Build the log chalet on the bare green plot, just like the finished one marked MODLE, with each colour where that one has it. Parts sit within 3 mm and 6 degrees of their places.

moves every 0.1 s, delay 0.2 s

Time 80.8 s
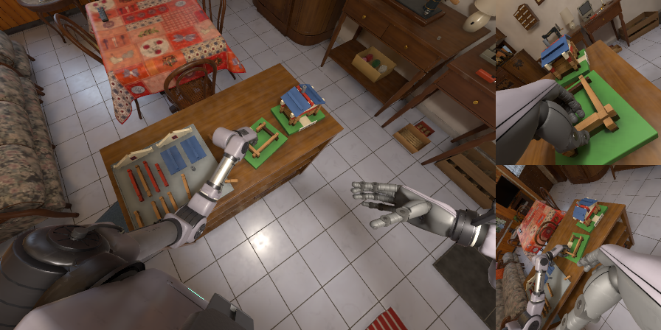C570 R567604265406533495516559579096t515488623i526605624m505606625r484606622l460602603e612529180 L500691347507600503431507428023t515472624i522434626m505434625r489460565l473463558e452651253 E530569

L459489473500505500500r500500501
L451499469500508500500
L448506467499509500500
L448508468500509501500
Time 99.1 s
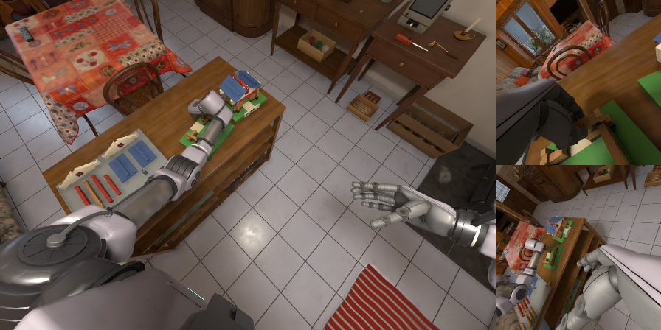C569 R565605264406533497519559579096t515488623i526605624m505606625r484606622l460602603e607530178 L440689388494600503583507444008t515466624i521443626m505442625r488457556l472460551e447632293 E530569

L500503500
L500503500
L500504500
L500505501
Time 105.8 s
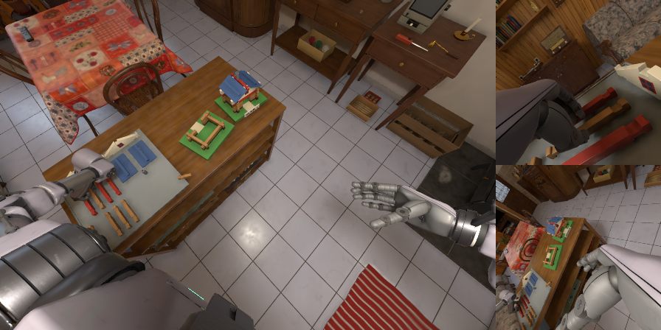C569 R565605264406533497519559579096t515488623i526605624m505606625r484606622l460602603e607530178 L318703293487598486569519570019t515470624i522436625m505437625r489460566l473462560e360610255 E530569

L500502500500501500500i499505500m500505500
Lt500496500i499506500m500505500
Lt500501500i499506500m500501500
Lt501495499i500503499m500503499
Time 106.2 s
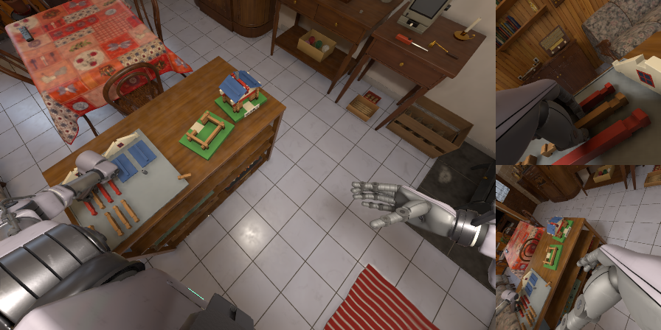C569 R565605264406533497519559579096t515488623i526605624m505606625r484606622l460602603e607529178 L318705293487598486570519569013t515468624i522440626m505440626r489460566l473462560e361612254 E530569

Lt502484495i499507497m500507497r500500498l500500498
Lt503474490i499511495m500511494r500500497
L500497500t503472488i499513494m500512493r500500497l500500497
L501489501i499515494m500513493r500500497
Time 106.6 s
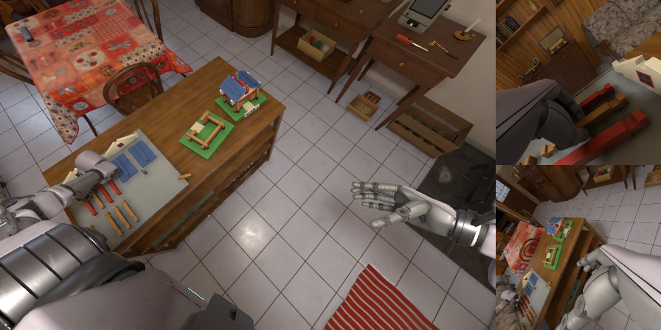C569 R565605264406533497519559579096t515488623i526605624m505606625r484606622l460602603e607530178 L318705293487598487570519569009t515467624i521442626m505442625r489460565l473462559e361612254 E530569

L504481503t503473489m500513494r500500497l500500498
L515476511500503500500r500500497l500500498
L529474520500508500500r500500497l500500498
L541480529500515499500
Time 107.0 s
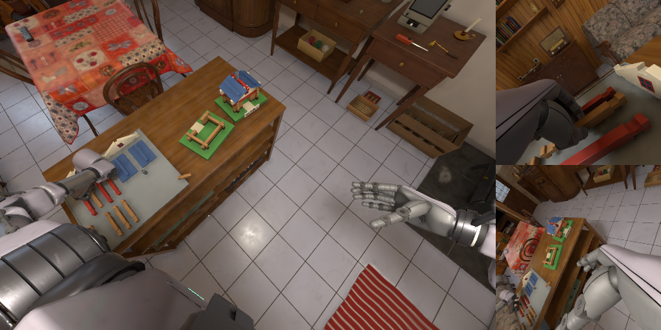C569 R565605264406533497519559579096t515488623i526605624m505606625r484606622l460602603e607530178 L319699294486598487570519568008t515466624i521442625m505443625r489460561l473462556e356600258 E530569

L547487534500521499500r500499497l500499498
L549492536500524499500
L549494537500524499500
L551494536500523499500r500499499l500499498
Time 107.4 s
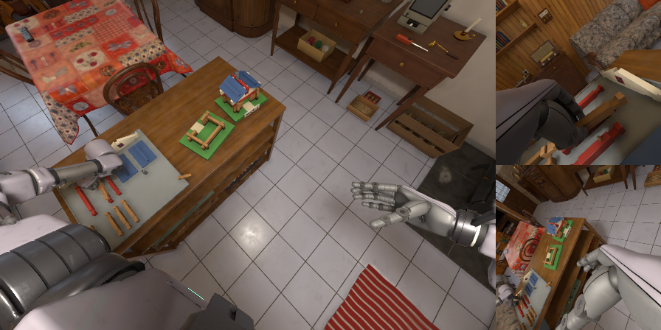C569 R565605264406533497519559579096t515488623i526605624m505606625r484606622l460602603e607530178 L335691305484598490583519552008t515466624i521443625m505443625r488459558l473462554e356593264 E530569

L551495535501522499500
L551495534501521499500
L553495533501521499500
L553494532501520499500
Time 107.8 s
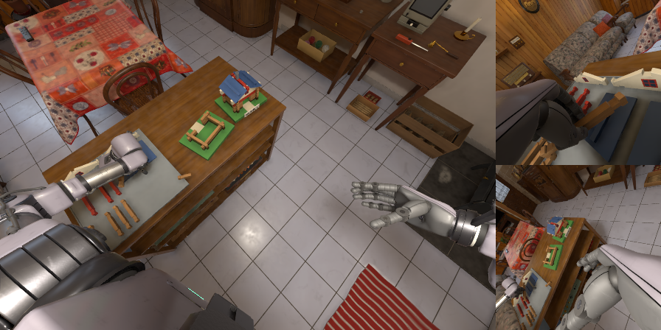C569 R565605264406533497519559579096t515488623i526605624m505606625r484606622l460602603e607529178 L356688321483598496596517520008t515466624i521443625m505443625r488458556l472461551e363613257 E530569

L554495531500519500500
L554495530500518500500
L555495529500517499500
L556494528501516499500
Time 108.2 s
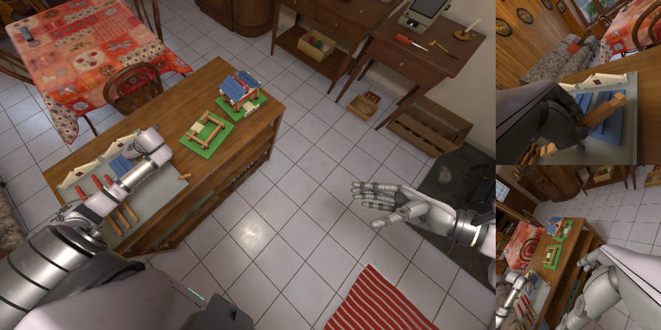C569 R565605264406533497519559579096t515488623i526605624m505606625r484606622l460602603e607529178 L382686337484599501598516487008t515466624i521443625m505443625r488458556l472461551e388639257 E530569

L556495527501514499500
L555495525500513499500
L556494524500512499500
L556494523500511499500
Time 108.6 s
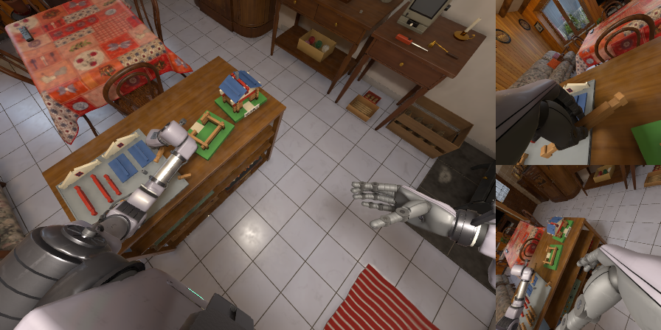C569 R565605264406533497519559579096t515488623i526605624m505606625r484606622l460602603e607529178 L404683347486599505593515468008t515466624i521443625m505443625r488458556l472461551e406647260 E530569

L556495522500510499500
L558496521500509499500
L558499520500508499500
L551506519500506500500
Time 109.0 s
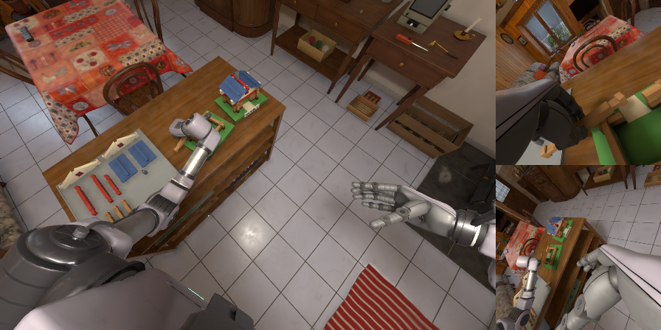C569 R565605264406533497518559579096t515488623i526605624m505606625r484606622l460602603e607529178 L432681359488599506586514450008t515466624i521443625m505443625r488458556l472461551e435649268 E530569

L540514517501503500500
L523518511501501499500
L509518504
L501511501
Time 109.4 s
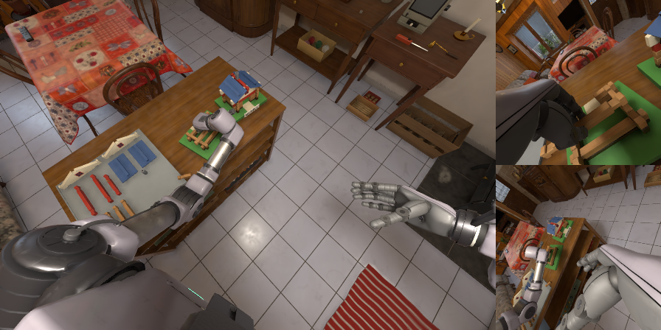C569 R565605264406533497519559579096t515488623i526605624m505606625r484606622l460602603e607530178 L451683366488599507582514444008t515466624i521443625m505443625r488458556l472461551e449646272 E530569

L500504500
hold
hold
hold
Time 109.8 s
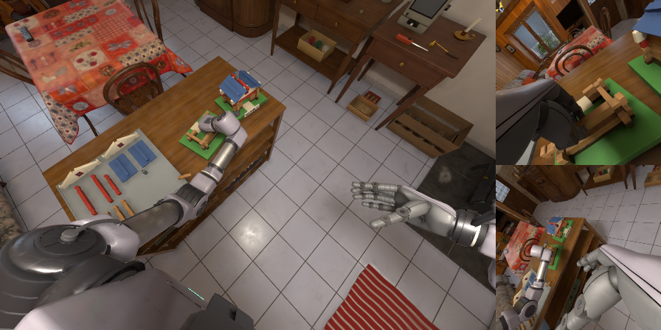C569 R565605264406533497519559579096t515488623i526605624m505606625r484606622l460602603e607530178 L454688367489599507582513444008t515466624i521443625m505443625r488458556l472461551e451645273 E530569

hold
L499501500
L499503500500500499500
L499505500
L499506500
L499506500
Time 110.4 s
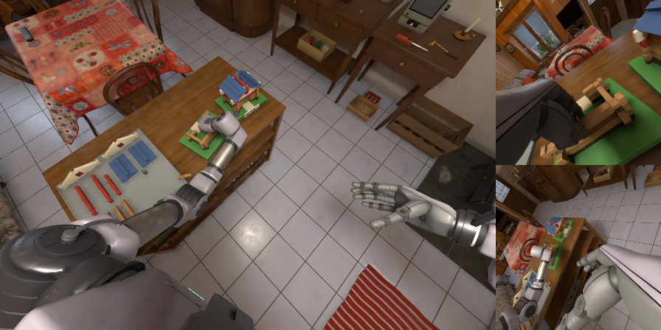C569 R565605264406533497519559579096t515488623i526605624m505606625r484606622l460602603e607530178 L454689367490599507582513444008t515466624i521443625m505443625r488458556l472461551e450645273 E530569

L500505500
L500505500
L500505500
L500505500
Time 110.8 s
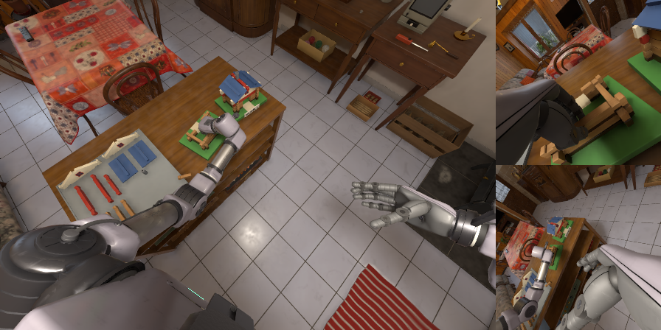C569 R565605264406533497519559579096t515488623i526605624m505606625r484606622l460602603e607530178 L453692367490599508582513444008t515466624i521443625m505443625r488458556l472461551e450645273 E530569

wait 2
L500501500
hold
Lt503479492i499511496m500509496r500499500l500499500
Lt501493498i500504499m500503499r500499500
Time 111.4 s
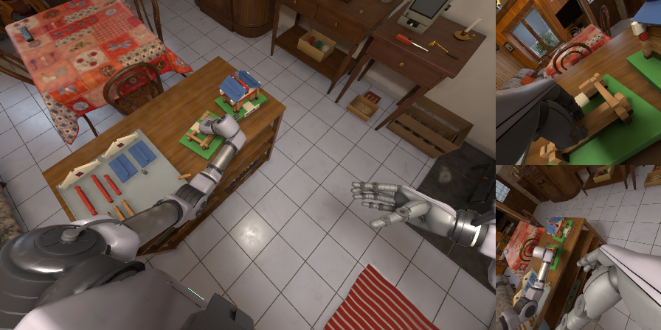C569 R565605264406533497519559579096t515488623i526605624m505606625r484606622l460602603e607530178 L453693367490599508582513444009t515466624i521442625m505443625r488457556l472460551e450645273 E530569

Lt500501500i500499500m500499500r500501500l500501500
Lr500501500l500501500
Li500499500m500499500
Lt500501500
Lt500503500i500497500m500497500
Lt500506500i501493500m500493500r500501503l500501502
L500499500t500504500i501494500m500495500r500501505l500501505
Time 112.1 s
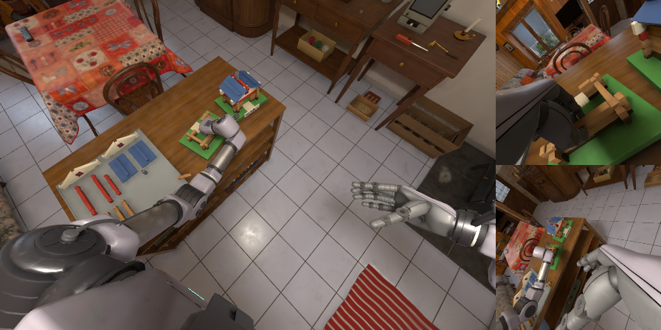C569 R565605264406533497519559579096t515488623i526605624m505606625r484606622l460602603e607530178 L453693367490599507582512444013t514469624i522440626m505440625r488458556l472461551e450645273 E530569

L500498500t500501500i500497500m500497500r500501505l500502505
L500495500i500499500m500499500r500501506l500501505
L500488499t501500500m500499500r500501505
L497481497499501500500l500500502
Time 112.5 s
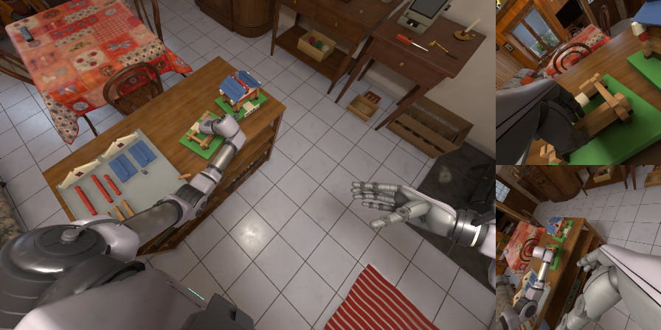C569 R565605264406533497519559579096t515488623i526605624m505606625r484606622l460602603e607530178 L453692367490599507582513444023t514472624i522434626m505435625r489460562l473463557e450645273 E530569

L488479483498503500500
L479481468498506500500l500500501
L472493456495513500500
L468504451493520500500
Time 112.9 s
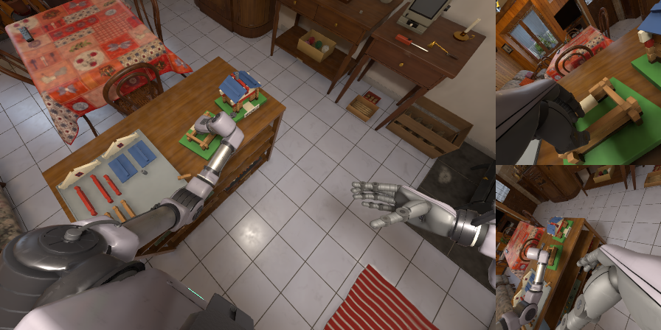C569 R565605264406533497519559579096t515488623i526605624m505606625r484606622l460602603e607530178 L448684360490599506579511440024t515473624i522434626m505434625r489460566l473463559e444649265 E530569

L466510447492523501500
L467512448492523502500
L468512450492523503500
L468513450493522503500
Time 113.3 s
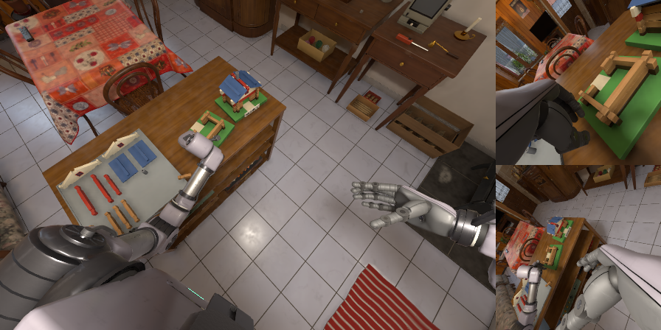C569 R565605264406533497519559579096t515488623i526605624m505606625r484606622l460602603e607529178 L434687337490599498555504417024t515473624i522434626m505434625r489460566l473463559e421654243 E530569

L470515454494517503500
L474517460496511502500
L483517473498506501500
L491515486499502500500
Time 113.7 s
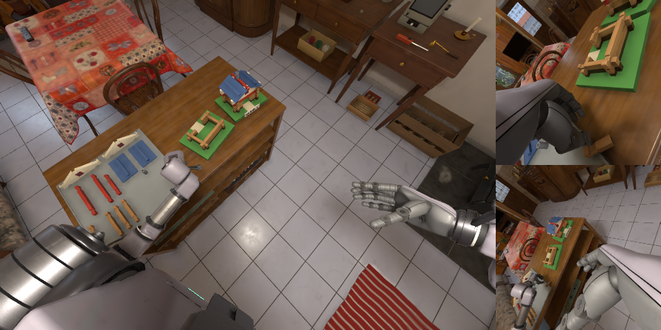C569 R565605264406533497519559579096t515488623i526605624m505606625r484606622l460602603e607529178 L422692319484599493532499405024t515473624i522434626m505434625r489460566l473463559e402648228 E530569

L498509496
hold
hold
hold
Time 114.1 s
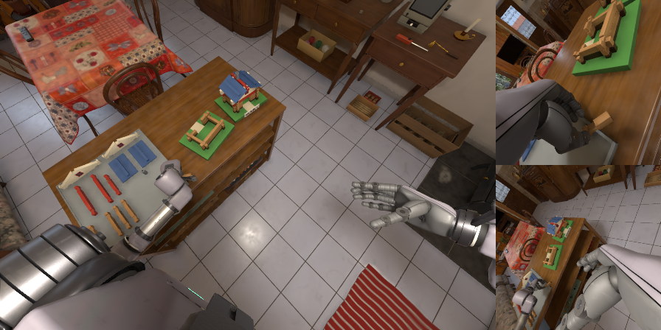C569 R565605264406533497519559579096t515488623i526605624m505606625r484606622l460602603e607530178 L418698313484598493529498404024t515473624i522434626m505434625r489460566l473463559e395644220 E530569

hold
L504502502
L509505504
L515508505
L516512504501500500500
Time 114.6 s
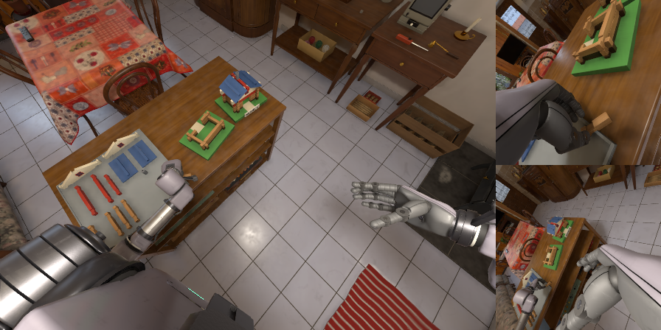C569 R565605264406533497519559579096t515488623i526605624m505606625r484606622l460602603e607530178 L419698313484598493529498404024t515473624i522434626m505434625r489460566l473463559e396644220 E530569

L512515503
L506516501
L502512501
L501508500t500499500i500503500m500502500
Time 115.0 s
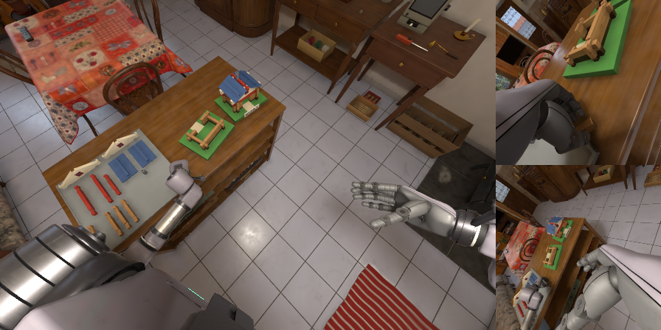C569 R565605264406533497519559579096t515488623i526605624m505606625r484606622l460602603e607530178 L425704315484598494529499404024t515473624i522434626m505434625r489460566l473463559e405649220 E530569

L500504500t500496500i499506500m500505500
Li499506500m500505500
Lt500496501i499507500m500505500
Lt500497501i499507500m500505500
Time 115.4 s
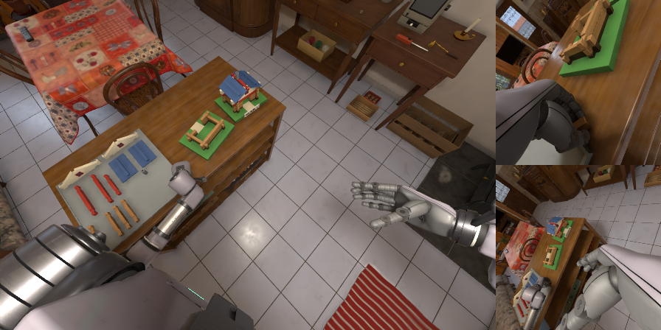C569 R565605264406533497519559579096t515488623i526605624m505606625r484606622l460602603e607530178 L425707315484598494529499404016t515470624i522439626m505438626r489460566l473463559e407649220 E530569

Lt500495500m500506500
Lt500497499i500504499m500501499
L500500500t501487496i499508497m500505497r500500499l500500499
L500498500t502477491i499513494m500510494r500500497l500500498
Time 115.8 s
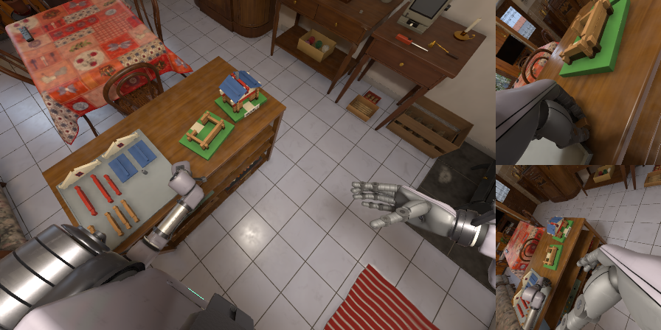C569 R565605264406533497519559579096t515488623i526605624m505606625r484606622l460602603e607530178 L425707315484598494529499404011t515468625i521443627m505442626r489460566l473463559e407649220 E530569

L500489501t503470487i499517492m500513493l500500497
L500479506500499500500i499516493r500500497
L501471523501494499500t504472488r500500497l500500498
L502469541502488498500l500500498
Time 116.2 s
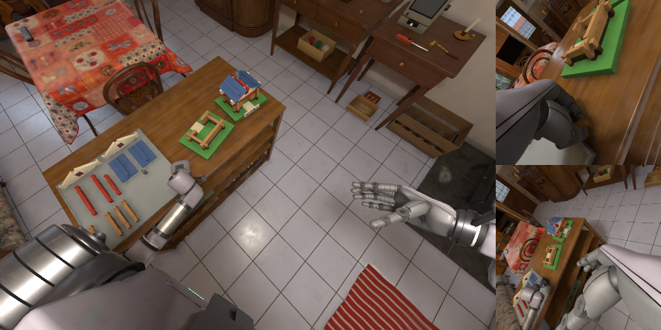C569 R565605264406533497519559579096t515488623i526605624m505606625r484606622l460602603e607530178 L425702316484598494530499405008t515466624i521443626m505442625r489460562l473463557e406649221 E530569

L502473555504480497500i499517493r500500497l500500498
L503479562506474496500
L504483565508472496500r500499497l500499498
L503486564508473497500
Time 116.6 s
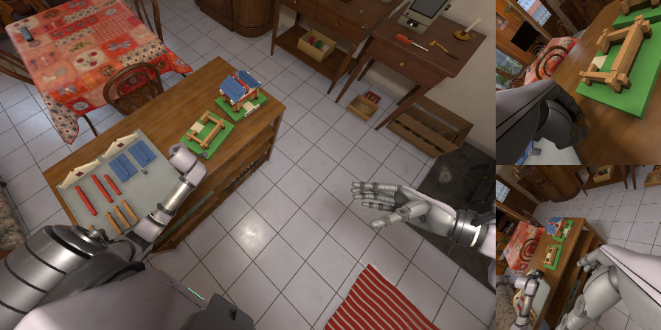C569 R565605264406533497519559579096t515488623i526605624m505606625r484606622l460602603e607530178 L426691335489599495551501414008t515466624i521443626m505442625r489460559l473463554e409651238 E530569

L503490561506477498500
L504495555505483499500r500499499l500499498
L503504536503491500500
L502511519
